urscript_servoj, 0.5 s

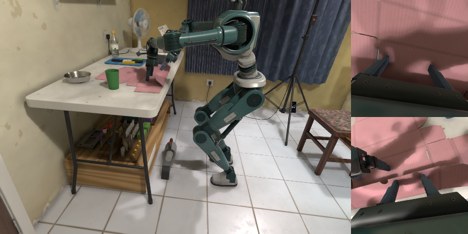R joints 87 29 -106 119 42 -78 99, 461 -70 789, 58 2 -81, 1 -100 -2, 59. L joints 82 19 -96 82 75 -77 67, 524 56 756, 16 0 -99, 3 -100 0, 104. Torso joints 280. Base. Camera 202 1324 1153, 10 -88 -47, -99 -13 4
servoj([1.5181, 0.5123, -1.8568, 2.0726, 0.7410, -1.3617, 1.7362]) # right
rq_move(118) # right
servoj([1.4298, 0.3341, -1.6708, 1.4321, 1.3154, -1.3464, 1.1748]) # left
rq_move(14) # left
set_torso([0.280])
set_base([0.000, 0.000, 0.0000])

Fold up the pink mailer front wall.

servoj([1.4772, 0.4885, -1.8855, 1.9813, 0.7122, -1.3096, 1.7208]) # right
rq_move(116) # right
servoj([1.4108, 0.3288, -1.6789, 1.4135, 1.3211, -1.3315, 1.1506]) # left
set_torso([0.277])
set_base([0.000, 0.000, 0.0005])
